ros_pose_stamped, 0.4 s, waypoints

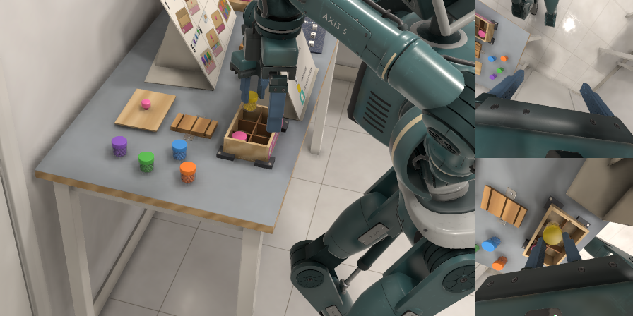R 326 -272 108, 1 1 -100, -89 -46 -2, 34. L 352 223 441, 0 0 -100, 0 100 0, 110. Base. Camera 470 1058 1024, -7 -77 -64, -100 4 5
right_pose: {position: {x: 0.3257, y: -0.2718, z: 0.1082}, orientation: {x: -0.855, y: 0.519, z: -0.004, w: 0.007}}
right_gripper: {position: 0.0336}
left_pose: {position: {x: 0.3515, y: 0.2229, z: 0.4406}, orientation: {x: -0.001, y: 1.000, z: 0.000, w: 0.000}}
left_gripper: {position: 0.1100}
base: {forward: 0.0000, left: 0.0000, turn_left: 0.000}

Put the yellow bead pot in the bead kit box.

right_pose: {position: {x: 0.3226, y: -0.2803, z: 0.1045}, orientation: {x: -0.855, y: 0.518, z: -0.004, w: 0.004}}
right_gripper: {position: 0.0007}
left_pose: {position: {x: 0.3520, y: 0.2233, z: 0.4403}, orientation: {x: -0.001, y: 1.000, z: 0.000, w: 0.000}}
base: {forward: -0.0001, left: -0.0001, turn_left: 0.001}
